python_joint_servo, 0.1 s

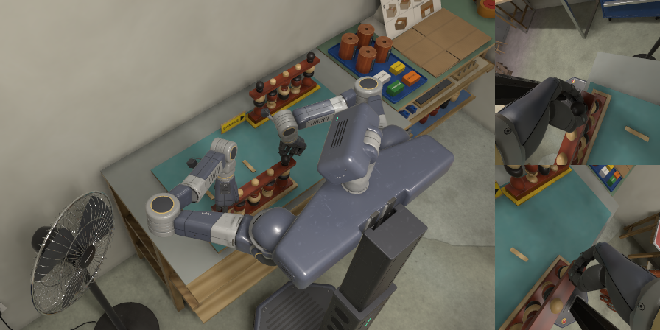R joints 36 81 -95 105 72 -103 154, 417 -149 219, -2 33 -94, 9 -94 -33, 0, tips 26 45 119, 22 55 124, 6 64 126, -10 43 56, -22 42 51. L joints 32 89 -100 97 96 -95 -151, 410 140 220, 27 -21 -94, 76 -55 34, 26, tips 17 -27 124, 25 -66 126, 6 -70 126, -10 -43 56, -22 -41 51. Torso joints 689. Base. Camera -302 617 1650, 44 -36 -82, -63 -78 1
right.servo_j([0.625, 1.414, -1.666, 1.839, 1.249, -1.797, 2.695])
right.gripper.move(0.000)
right.move_thumb(0.026, 0.045, 0.119)
right.move_index(0.022, 0.055, 0.124)
right.move_middle(0.006, 0.064, 0.126)
right.move_ring(-0.010, 0.043, 0.056)
right.move_little(-0.022, 0.042, 0.051)
left.servo_j([0.560, 1.548, -1.749, 1.699, 1.674, -1.653, -2.636])
left.gripper.move(0.026)
left.move_thumb(0.017, -0.027, 0.124)
left.move_index(0.025, -0.066, 0.126)
left.move_middle(0.006, -0.070, 0.126)
left.move_ring(-0.010, -0.043, 0.056)
left.move_little(-0.022, -0.041, 0.051)
torso.move(0.689)
base.move(0.000, 0.000, 0.000)

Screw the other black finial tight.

right.servo_j([0.623, 1.409, -1.661, 1.841, 1.261, -1.798, 2.700])
right.gripper.move(0.038)
right.move_thumb(0.015, 0.018, 0.124)
right.move_index(0.024, 0.075, 0.126)
right.move_middle(0.006, 0.075, 0.125)
right.move_ring(-0.010, 0.040, 0.063)
right.move_little(-0.021, 0.039, 0.057)
left.servo_j([0.554, 1.548, -1.751, 1.698, 1.666, -1.650, -2.644])
left.gripper.move(0.029)
left.move_thumb(0.017, -0.024, 0.124)
left.move_index(0.025, -0.068, 0.126)
left.move_middle(0.006, -0.072, 0.126)
left.move_little(-0.021, -0.041, 0.051)
